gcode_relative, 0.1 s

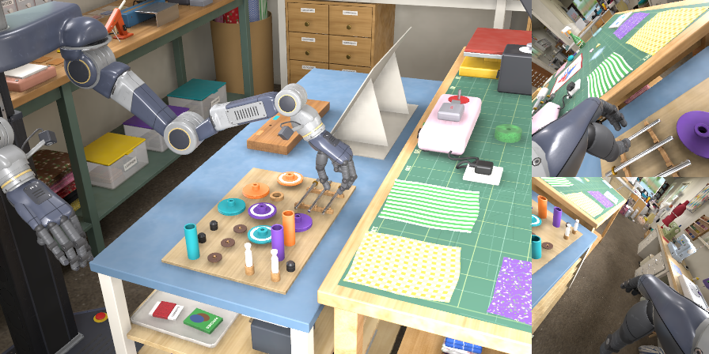R 457 -258 173, 0 0 -100, 100 0 0, 96, tips 15 -12 123, 21 106 124, 4 106 125, -13 107 122, -28 104 102. L 710 344 60, 0 0 -100, -99 -12 0, 20, tips 15 -29 124, 24 -64 125, 7 -65 125, -10 -40 66, -21 -39 60. Base. Camera 1282 -827 808, -48 73 -48, 85 53 -5

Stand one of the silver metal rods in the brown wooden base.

T2 G91 G1 X-1.3 Y-1.7 Z-8.8 A0.0 B0.0 C0.0 S20.4
